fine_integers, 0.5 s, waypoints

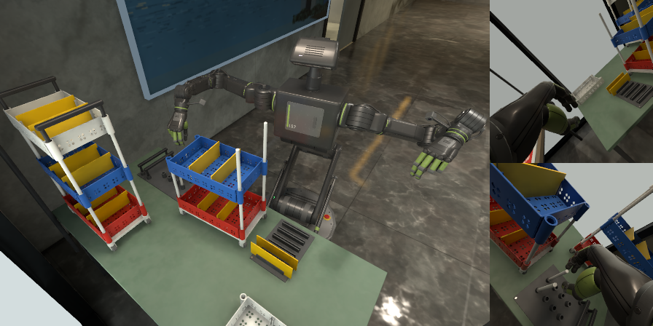R 351 -489 277, 0 1 -100, 98 20 0, 25, tips 15 27 124, 24 67 126, 7 67 125, -10 40 66, -21 39 59. L 280 450 402, 35 -17 -92, -83 40 -39, 16, tips 15 -31 124, 24 -63 126, 6 -62 125, -10 -41 66, -21 -39 60. Base. Camera 1107 279 1002, -66 -38 -64, -48 88 -2
35117,-48858,27669,-19892,-24240,-82,2510,1521,2672,12440,2391,6669,12558,656,6694,12513,-1000,3970,6589,-2130,3861,5948,27978,45040,40236,-15281,24486,-4962,1616,1492,-3131,12428,2401,-6266,12552,602,-6227,12529,-979,-4065,6621,-2089,-3944,5952,0,0,0

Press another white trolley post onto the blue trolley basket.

34609,-49832,21882,-19934,-24233,-106,2540,1576,2657,12430,2394,6664,12560,658,6689,12516,-1007,4002,6544,-2102,3862,5947,27980,45045,40217,-15297,24496,-4963,1645,1491,-3079,12423,2417,-6351,12563,597,-6299,12540,-981,-4065,6627,-2063,-3946,5961,0,-7,1
